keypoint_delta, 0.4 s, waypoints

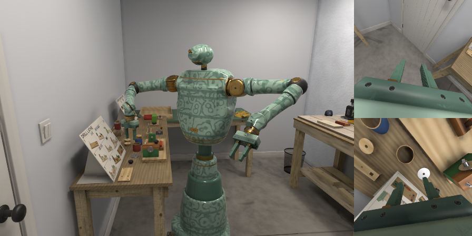R -312 499 1457, 0 100 0, 90 0 -44, 50. L 260 416 944, -58 64 -50, -66 -1 75, 40. Base. Camera 619, 0 24 97, 100 1 0

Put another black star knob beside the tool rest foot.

R382500609492499481505500519 L500499501499501499499501499 B500500500
